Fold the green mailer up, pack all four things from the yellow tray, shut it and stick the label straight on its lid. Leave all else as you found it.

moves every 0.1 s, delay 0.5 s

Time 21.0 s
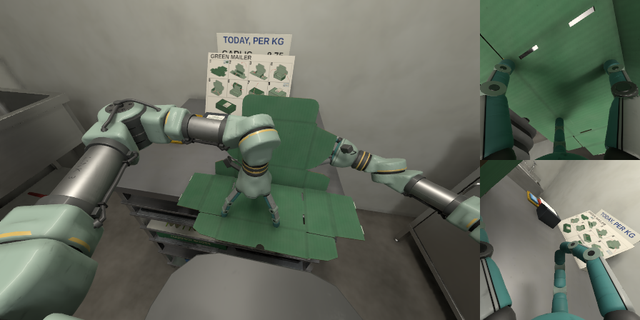C542 R558587372418498557555473579070t500389628i507504646m492504647e626576271 L509607323500600501521499598142t500581647i572459646m429458646e439548333 E511541

R515499545495509500500t500498498
R513498548t500501500 Lt500497501i494502502
R511496550t500501501
R509496547t500500499
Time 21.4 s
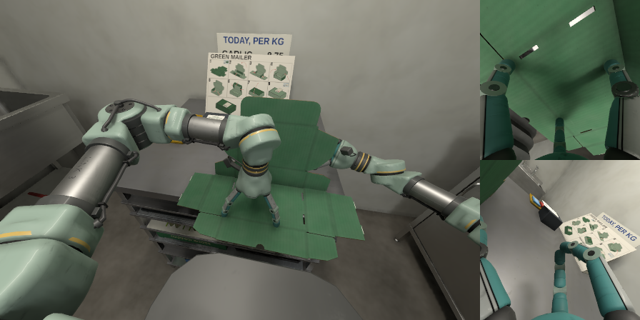C542 R558587373418498557556474579070t500388627i507504646m492504647e625576272 L509607323500600501521499598142t500582647i572459646m429458646e440548333 E511541

R506496534t500496497 Lm502504501
hold
hold
Lt500497500
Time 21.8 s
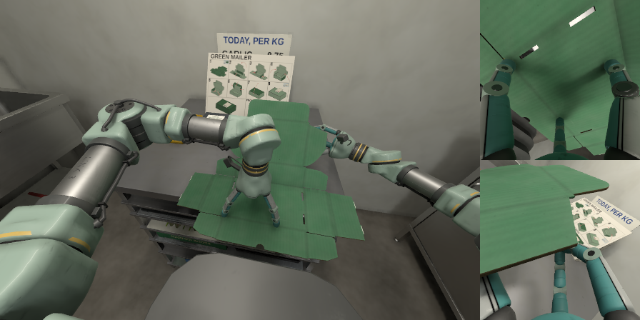C542 R563587387424502565563478574073t500383623i507504646m492504647e620573280 L509607323500600501521499598142t500582647i571459647m429459647e440548333 E511541

hold
hold
L494494501t500490501i491505500m508506500
L487484504500501500500t500486501i489506500m511507500
